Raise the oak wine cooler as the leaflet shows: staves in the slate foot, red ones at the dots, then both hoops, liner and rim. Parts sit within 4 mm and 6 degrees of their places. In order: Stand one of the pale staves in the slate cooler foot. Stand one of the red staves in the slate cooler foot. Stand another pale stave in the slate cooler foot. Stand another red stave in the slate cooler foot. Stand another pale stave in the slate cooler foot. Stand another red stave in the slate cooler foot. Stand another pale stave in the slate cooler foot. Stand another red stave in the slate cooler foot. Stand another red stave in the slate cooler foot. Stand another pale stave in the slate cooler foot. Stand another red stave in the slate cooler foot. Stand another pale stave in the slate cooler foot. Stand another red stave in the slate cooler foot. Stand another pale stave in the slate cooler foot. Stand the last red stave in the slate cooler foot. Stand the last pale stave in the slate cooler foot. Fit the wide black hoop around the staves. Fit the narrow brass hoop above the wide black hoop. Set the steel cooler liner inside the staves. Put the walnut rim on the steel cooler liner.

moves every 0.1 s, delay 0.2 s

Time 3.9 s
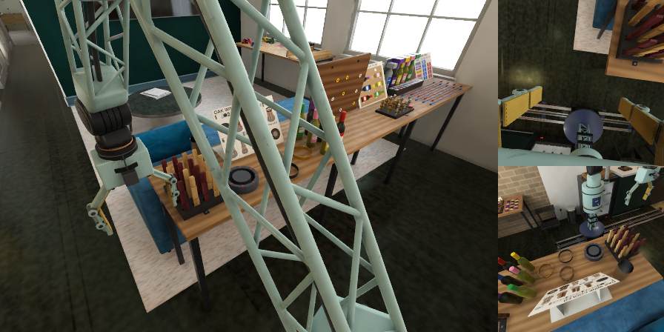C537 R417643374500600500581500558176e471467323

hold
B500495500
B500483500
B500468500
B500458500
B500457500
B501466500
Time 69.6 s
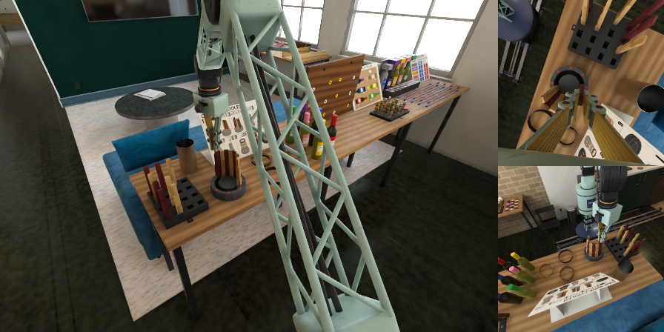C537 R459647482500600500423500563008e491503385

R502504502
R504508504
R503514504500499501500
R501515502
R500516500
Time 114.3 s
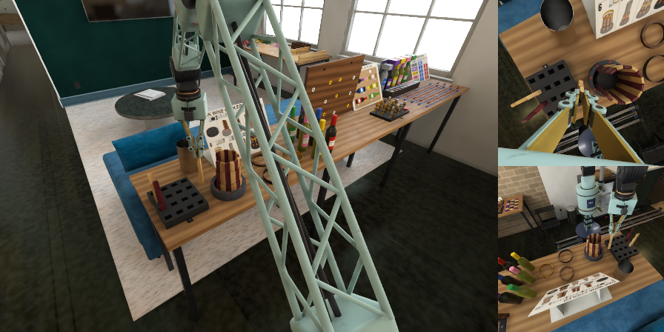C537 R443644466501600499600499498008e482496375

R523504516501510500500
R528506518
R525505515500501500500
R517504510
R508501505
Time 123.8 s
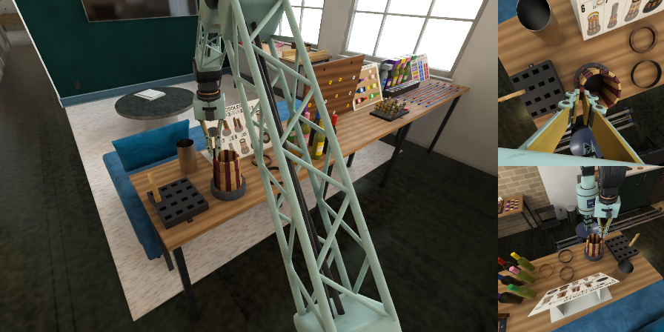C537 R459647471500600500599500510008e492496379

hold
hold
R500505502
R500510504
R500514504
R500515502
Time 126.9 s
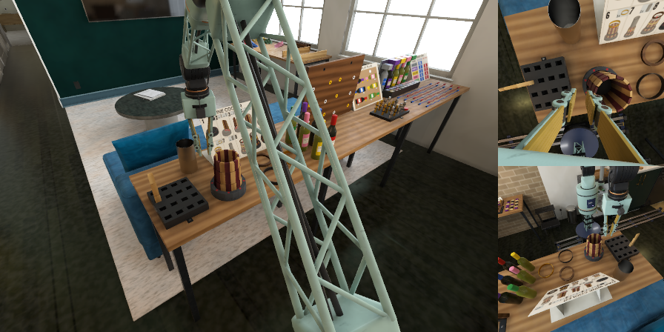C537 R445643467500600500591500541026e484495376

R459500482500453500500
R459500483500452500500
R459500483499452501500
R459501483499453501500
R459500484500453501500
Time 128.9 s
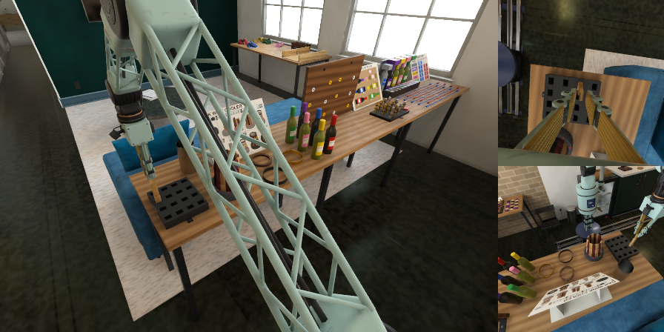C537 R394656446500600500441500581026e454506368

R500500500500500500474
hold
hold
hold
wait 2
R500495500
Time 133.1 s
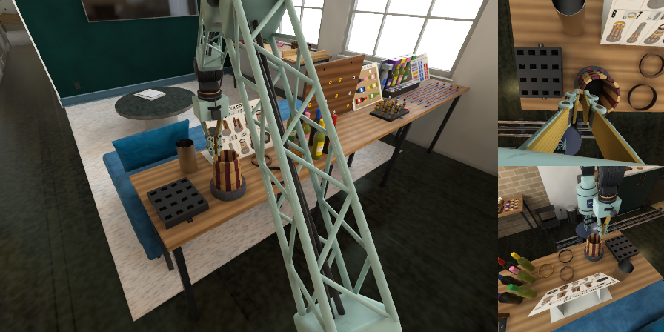C537 R460647470499600498588502548009e492496379

R500508499
R500503500
hold
hold
R500501500500500500513
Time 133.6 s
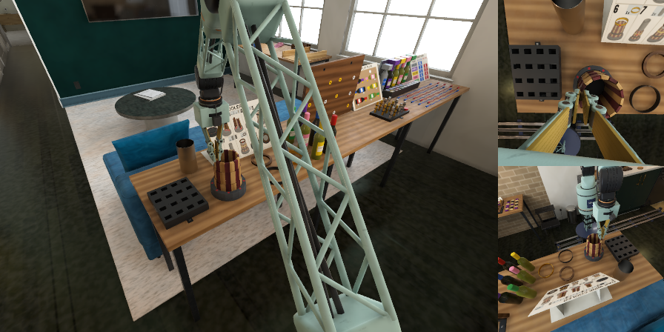C537 R460652470499600499588501548009e492498381

hold
hold
R500501500
hold
hold
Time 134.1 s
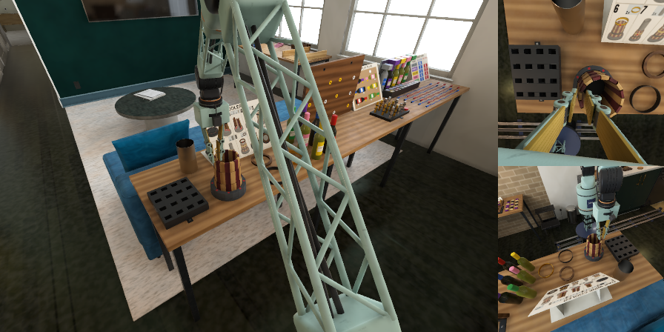C537 R460653470500600499588501548022e492498381

R500496500500500500508
R501488500
R509484504
R521486509
R537492516500500500540
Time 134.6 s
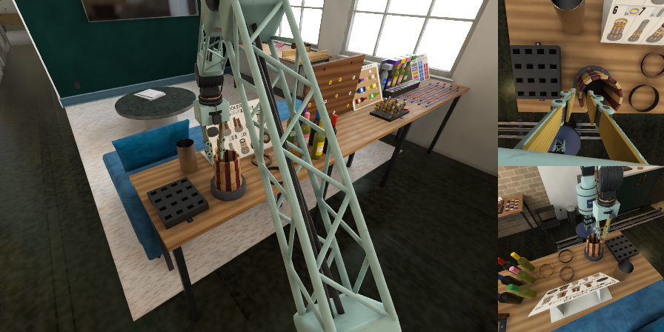C537 R461650470500600499588501548030e492497380

R552495521500501500540
R560496524500501500540
R563497526500500500540
R561502525500500500540
R558512523501500499540
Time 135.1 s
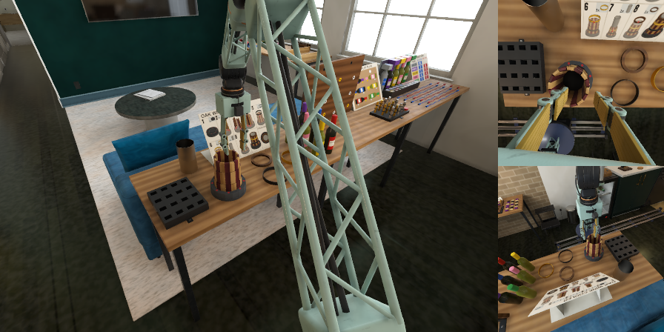C537 R484646480499600499588501547070e504496383

R552526521501500499540
R545540518501500498540
R540551517501500498540
R537555516501500498530
R536555515
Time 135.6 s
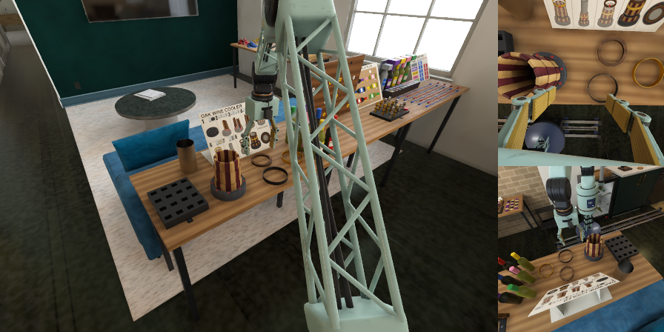C537 R514661491499600498588502548139e522509396

R535555515502500499500
R531552513
R523547509
R513536505
R505525502
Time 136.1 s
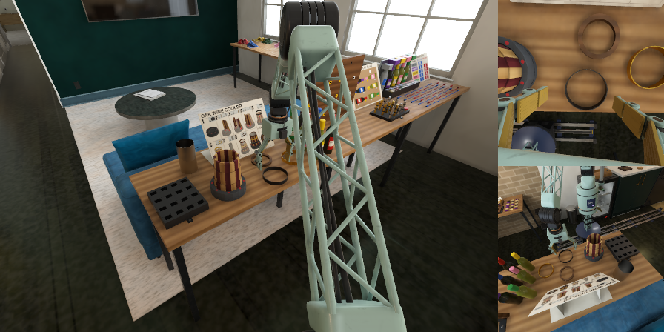C537 R529685498499600498588502548154e530524407

R501513501
R499506500
hold
hold
hold
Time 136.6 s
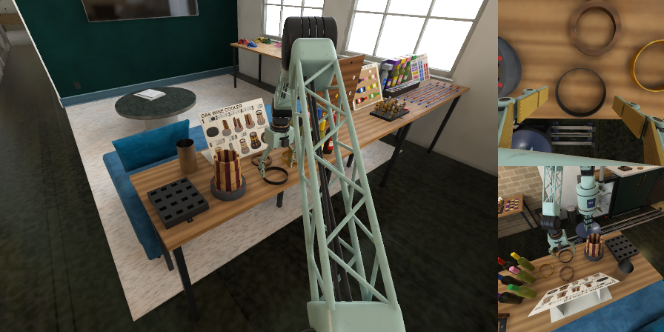C537 R532694499500600499588501548154e532532411

hold
R499507500
R499514500
R499518501
R499514501501500500471
R499507500
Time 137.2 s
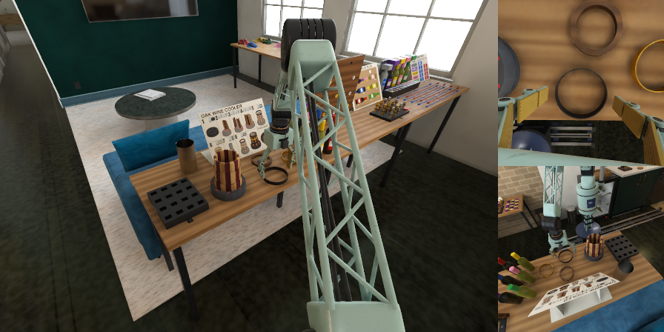C537 R532697499500600500588500548154e532533412

R500503500
hold
hold
hold
R500499500
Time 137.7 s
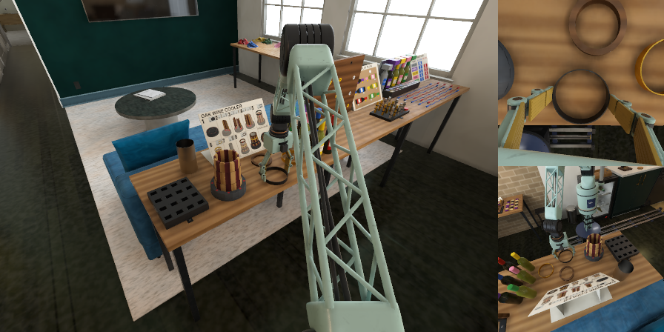C537 R531701499500600500588500548132e531536413

R500492500500500500490
R498481499
R491463496
R482449493
R475440490
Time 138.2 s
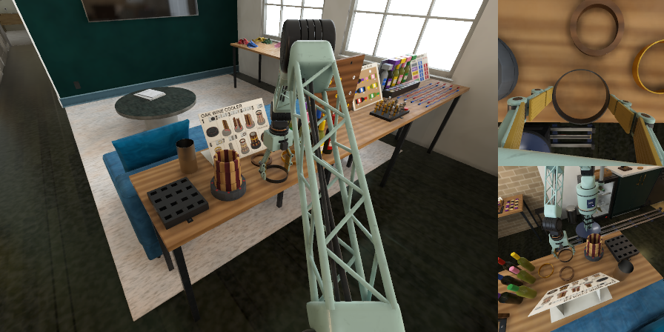C537 R531696499500600501588500548132e531533412

R471438489
R469438488
R468438487498500500500
R466441487
R463447486
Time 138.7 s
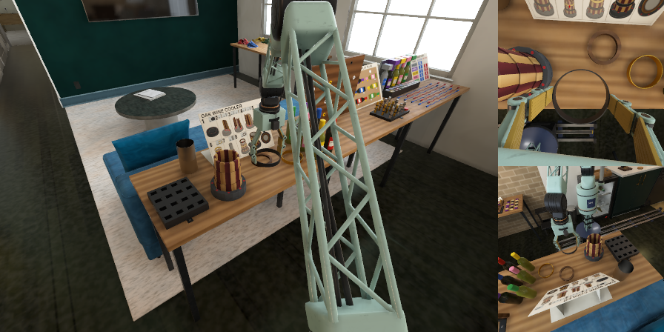C537 R517665494500600502588499547132e524512399

R458464484
R453481482
R445496479
R440501477
R445504479
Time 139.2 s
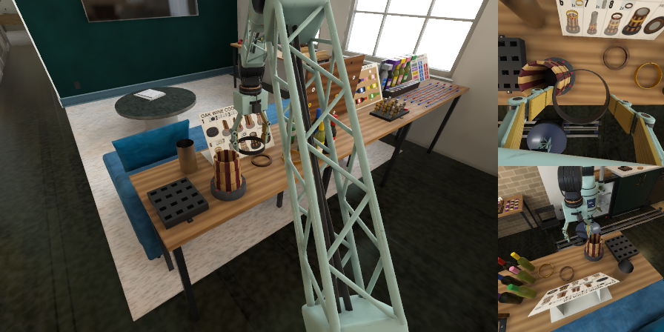C537 R496646485501600501588499547132e513499387

R455504482
R469502488
R482501493
R492500497
hold
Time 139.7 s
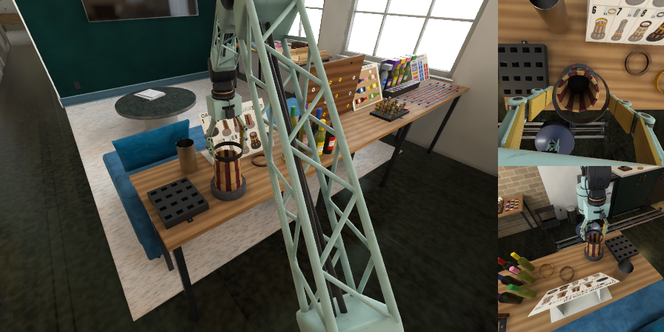C537 R472648476501600501588499548132e498497382

hold
hold
R500507500
R500514500
R501522500
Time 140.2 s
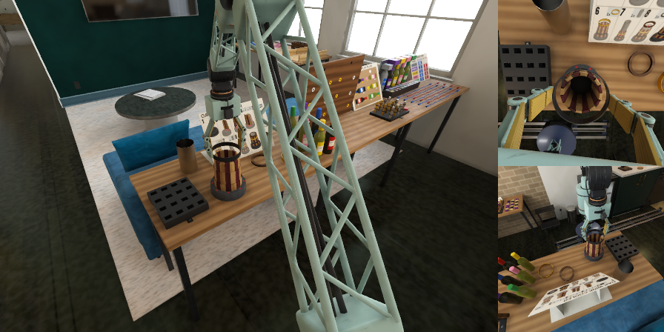C537 R471648476500600500588500548132e498497382

R501525500
R501525500
R500523500
R500518500
R500513500
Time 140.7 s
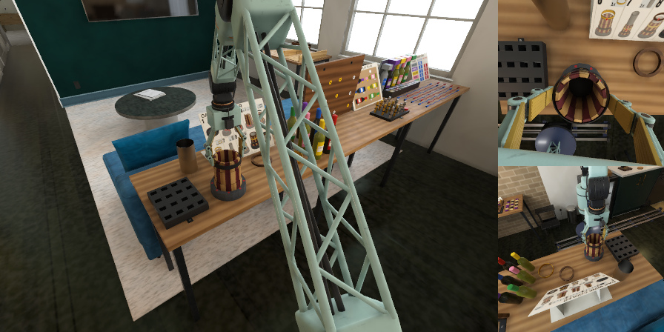C537 R472660476500600500588500548132e497502386

R500508500
R500507500
R500505500
hold
hold
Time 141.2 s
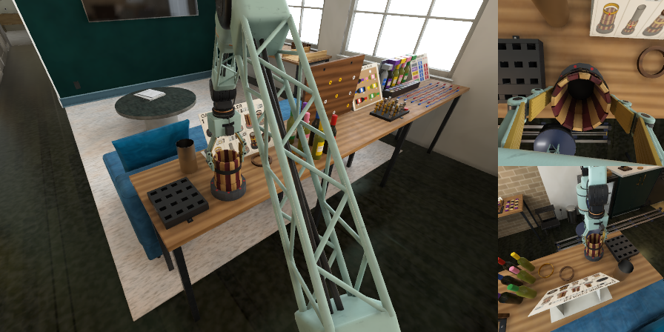C537 R472666476500600500588500548132e496505389

hold
R500506500
R500512500
R500520500
R500523500
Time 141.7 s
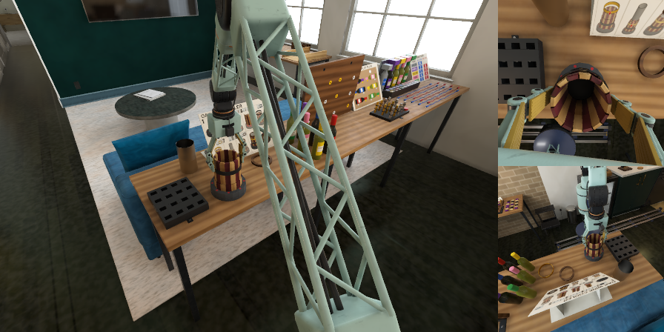C537 R472668476500600500588500548132e496506389

R500523500
R500521500
R500515500
R500509499
R500504499
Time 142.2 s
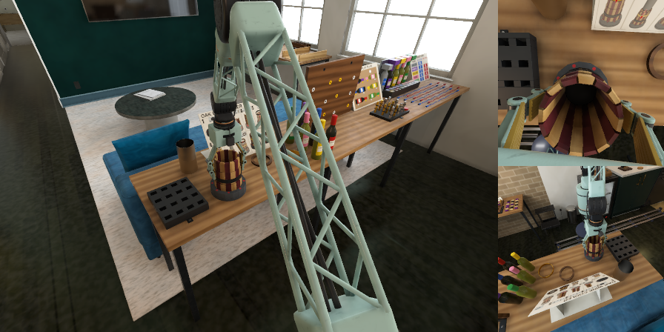C537 R472679476500600500588500548132e495512394

hold
hold
hold
hold
hold
hold
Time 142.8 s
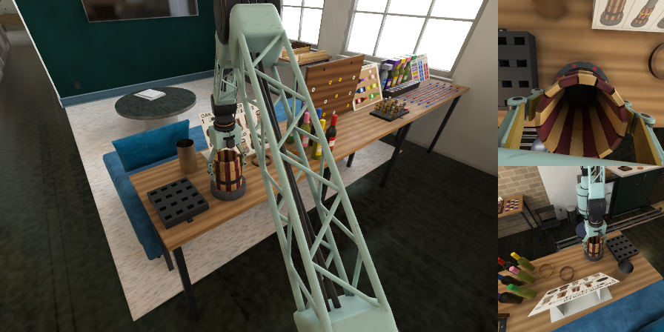C537 R472680476500600500588500548132e495513395

hold
hold
hold
hold
hold
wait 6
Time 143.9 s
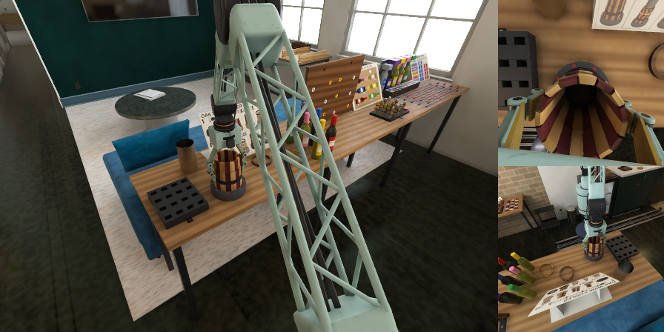C537 R472680476500600500588500548132e495513395

hold
hold
hold
hold
hold
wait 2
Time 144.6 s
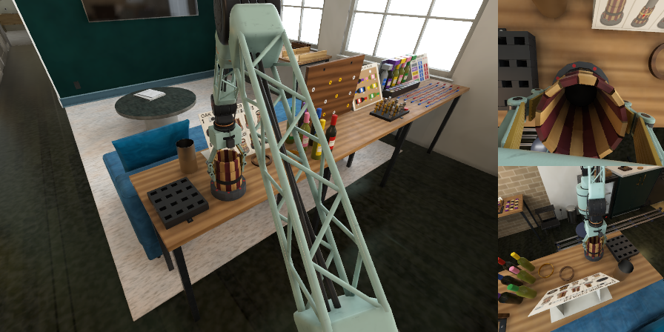C537 R472680476500600500588500548132e495513395

hold
R500502500500500500513
hold
hold
hold
R500494500
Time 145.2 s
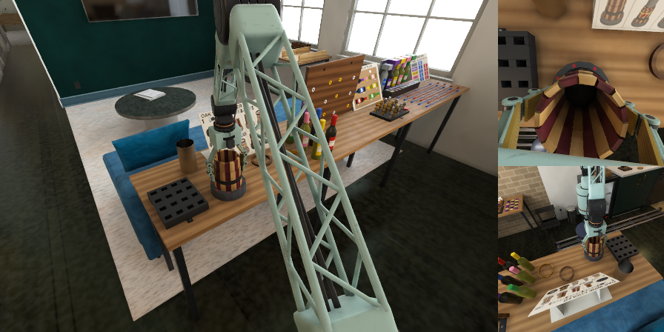C537 R472681476500600500588500548145e495513395

R500486500
R500471500
R500454501
R500440500
R500433500
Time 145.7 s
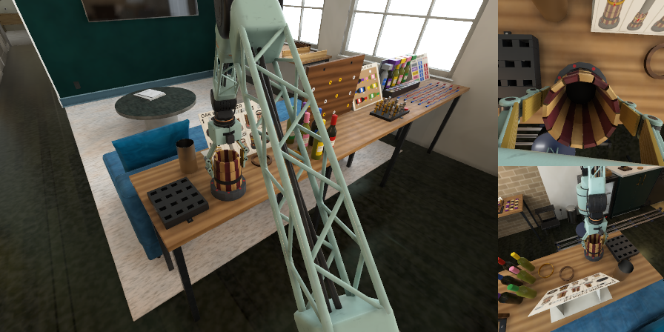C537 R472673476500600501588500548145e495510392

R503433502
R509437507
R521450516498502500500
R536469527499506500500
R549487537499511500500
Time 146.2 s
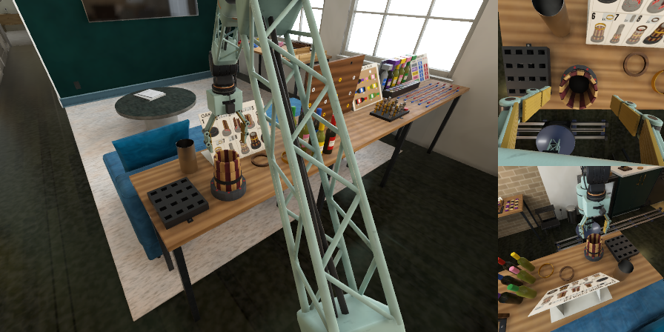C537 R475637479500600501588500547145e502493380

R555498541500517500500
R553506540500520500500
R548512535501520500500
R544519532502521499500
R543528532502524498500
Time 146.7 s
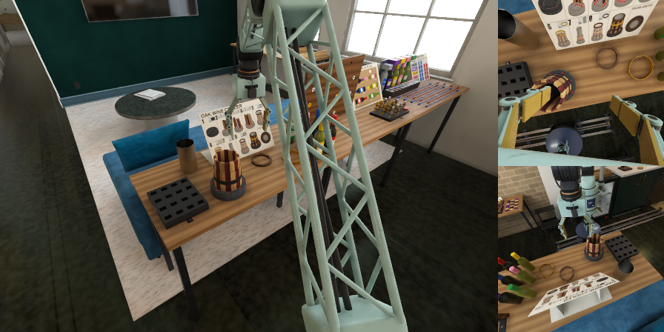C537 R501635497499600500598501520145e515503390

R543536533502526499500
R545542534502526499500
R546543533503526499500
R546544534503526499500
R546544534503526498500
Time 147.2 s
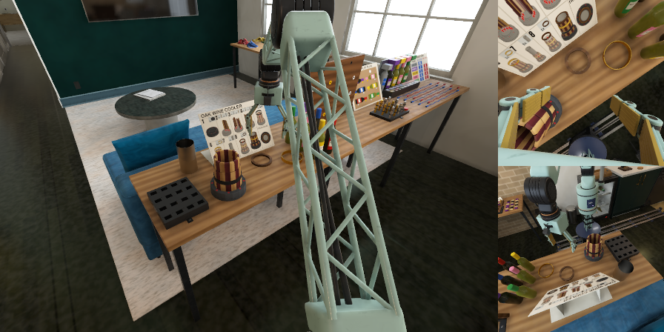C537 R521650512500600500598500480145e524517402

R546545535503527498500
R545545534503526498500
R545543533503525498500
R542540531503521498500
R535535526503516499500
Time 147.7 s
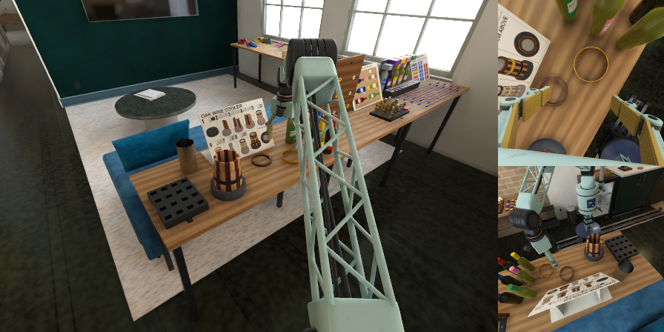C537 R544672529502600501578499438145e536544417

R528532521503511499500
R521531517503506499500
R514529511502503498500
R508523506
R503515503502500499500
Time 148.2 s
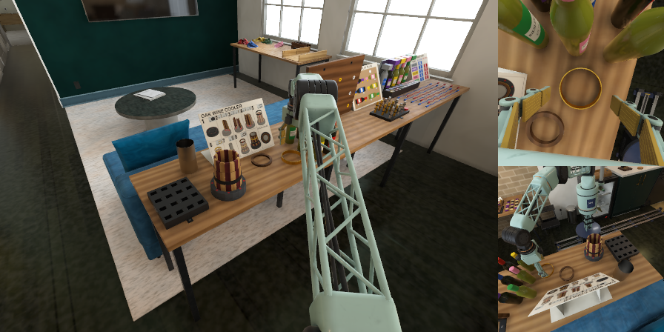C537 R559688540503600501563499422145e545572425

hold
hold
hold
R499508501
R499515501
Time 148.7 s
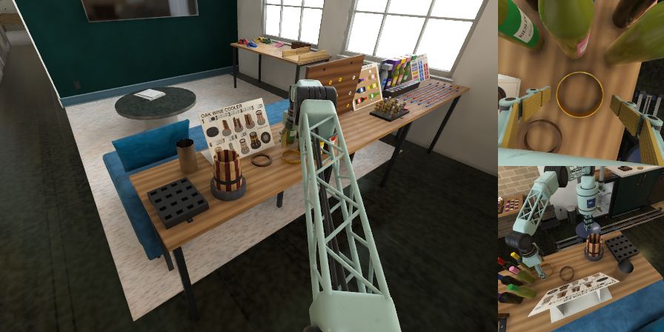C537 R560693541504600503562500422145e546577426

R499519501
R499515500500500500472
R499509500
R500504500
hold
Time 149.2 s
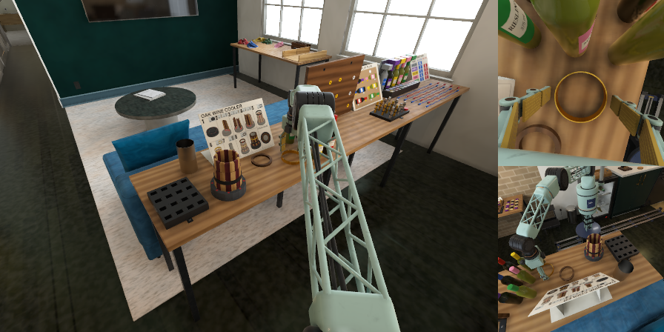C537 R560700542504600503562499422145e546582427

hold
hold
R500499500
R500492500
R498482498500500500490
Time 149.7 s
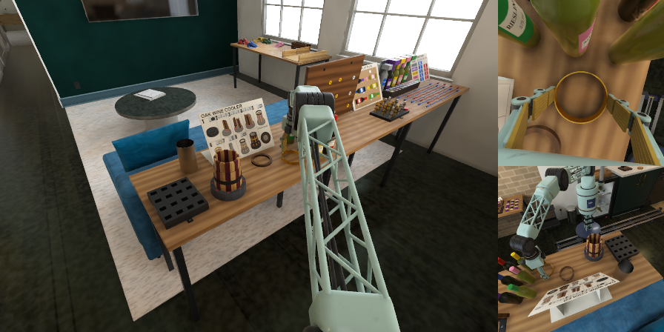C537 R560700542504600503562500422124e546582427

R487469491
R475463482
R465460474
R459461469
R455462467
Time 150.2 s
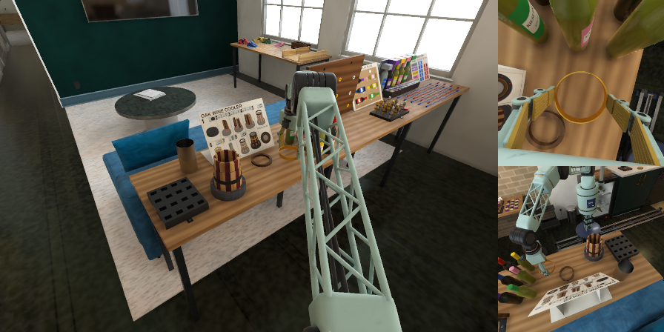C537 R553688537504600504562501422124e543567424

R454461466
R453460465
R453460465
R453460466
R452460465
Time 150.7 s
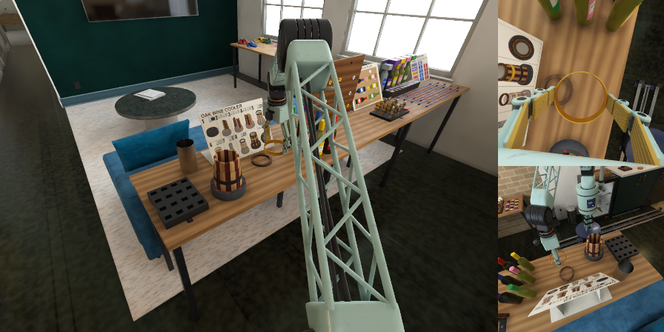C537 R530669519505600505562501422124e529533412

R452461465
R452463465
R449471463
R446480461498500501500
R444492460
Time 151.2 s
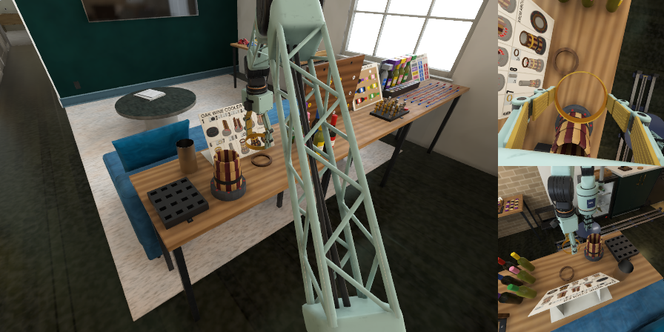C537 R503648499505600505562501422124e513506393

R444499460
R450504464
R459504470
R470503479
R480502487
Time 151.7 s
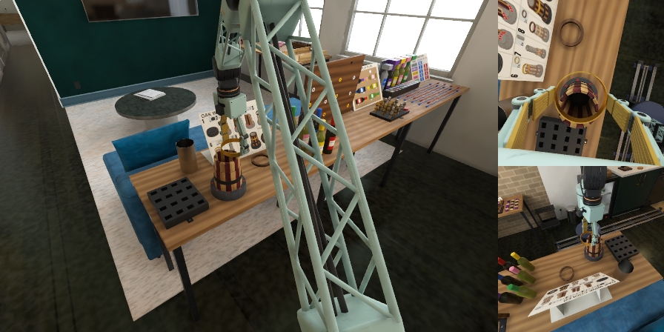C537 R478647481505600505562500422124e501497383

R491501494
hold
hold
hold
R499505500
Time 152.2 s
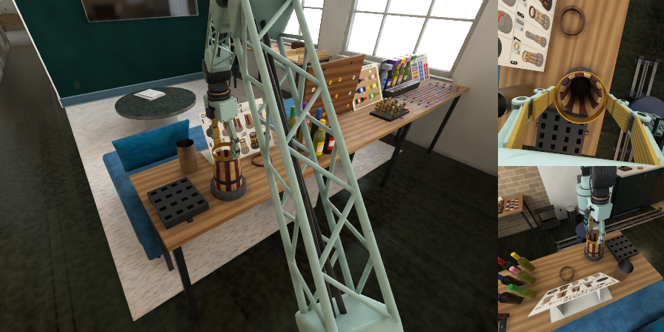C537 R471647476504600503562500422124e496496380

R500510500
R500513500
R500511500
R500513500
R500517501
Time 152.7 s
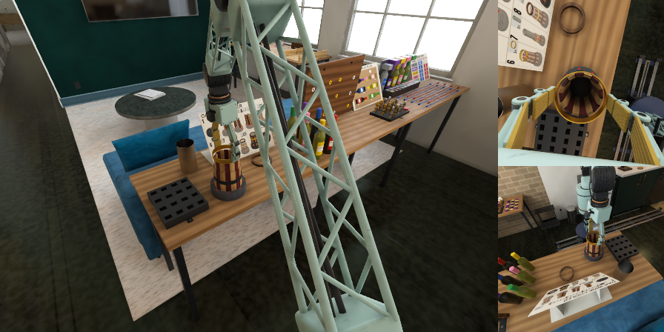C537 R471651476504600503562500422124e496497382

R500522500
R500523500
R500520500
R500513500
R500505500
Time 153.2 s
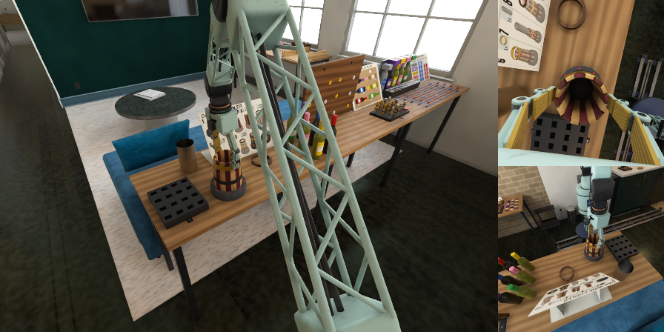C537 R471662476504600503562500422124e495502386

R500501500
hold
hold
R500501500500500500513
hold
hold
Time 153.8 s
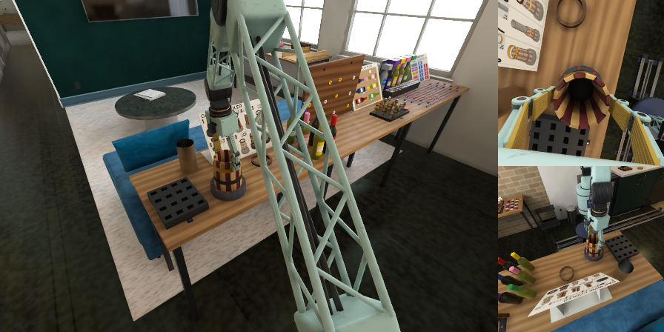C537 R471664476504600503562500422124e494504387

hold
R500495500500500500508
R500487500
R500471500
R500454500
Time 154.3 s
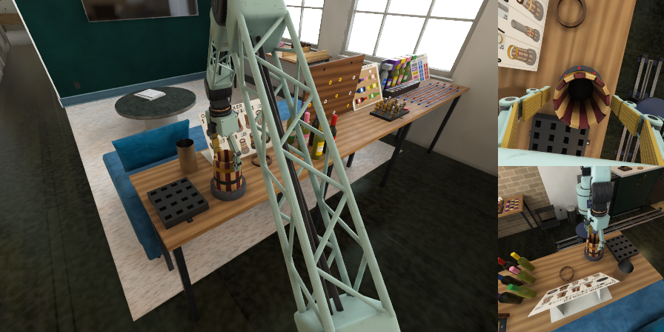C537 R471662476504600503562500422145e495503386

R496444502
R490441507
R478454516499497500468
R463473526500492500500
R452494533500487499500
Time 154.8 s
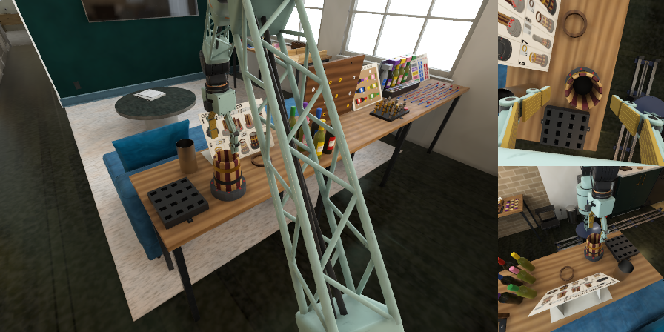C537 R469638478504600504563501422145e496494379

R449506535500483499500
R449512537501480499500
R448518538502478500500
R446523538503477501500
R447524538503477501500
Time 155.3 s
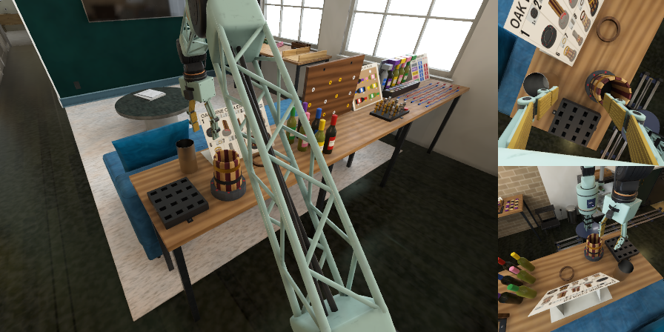C537 R445635495505600504581498442113e484509387

R452523534503480501500
R460521528503483501500
R469519522503487501500
R476521517503492502500
R484522512502495502500
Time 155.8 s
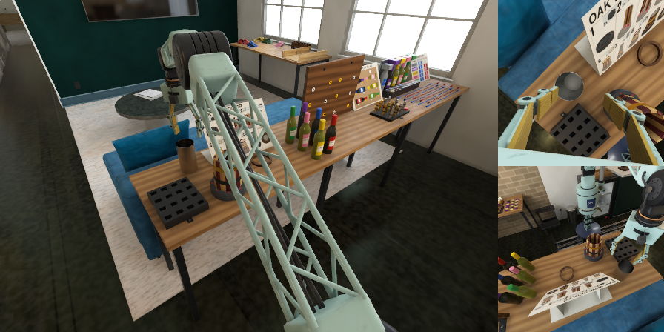C537 R422645512504600506597498474113e469538400

R492520507
R497514503
hold
hold
hold
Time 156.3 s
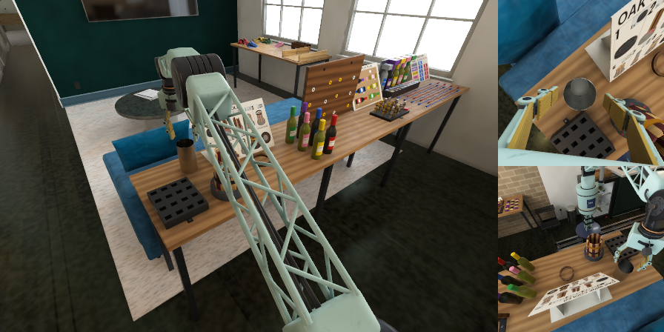C537 R416654516502600508598500480113e465551404

hold
R499509501
R498517501
R498521501
R498516501500500500471
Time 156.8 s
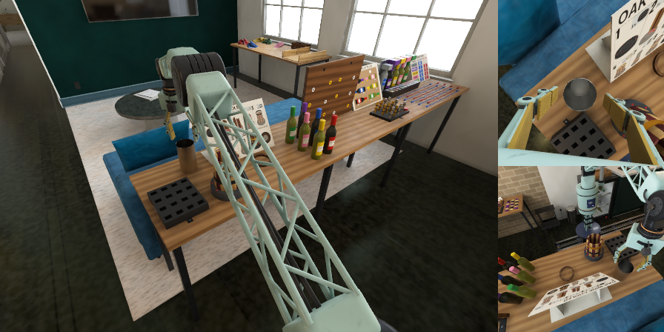C537 R416657516501600508598500480113e465552404

R499508500
hold
hold
hold
hold
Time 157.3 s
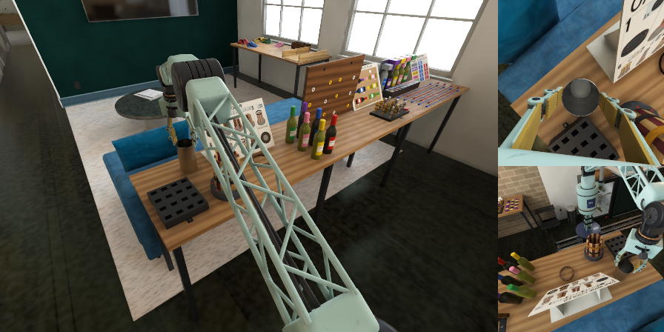C537 R415662516502600508598500480091e464554405

R500498500
R500490500500500500490
R501479500
R505459497
R510444493
R518436487
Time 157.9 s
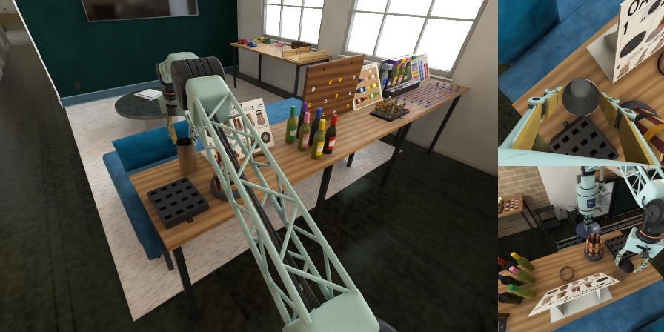C537 R415657516502600508598500480091e465550404

R526440482500500500500
R531442478
R533440476
R534442475
R537447473
